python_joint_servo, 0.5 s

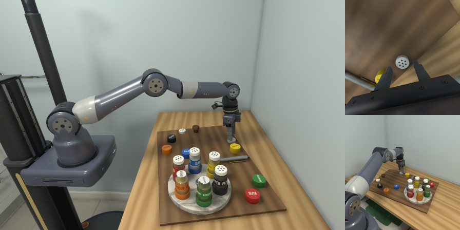R joints -18 78 19 -4 77 42, 729 206 51, 10 -4 -99, 38 92 0, 54. Torso joints 571. Base. Camera 550 -625 556, -11 90 -43, 99 9 -6
arm.servo_j([-0.320, 1.367, 0.340, -0.071, 1.347, 0.728])
arm.gripper.move(0.054)
torso.move(0.571)
base.move(0.000, 0.000, 0.000)

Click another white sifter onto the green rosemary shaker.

arm.servo_j([-0.319, 1.399, 0.343, -0.072, 1.312, 0.730])
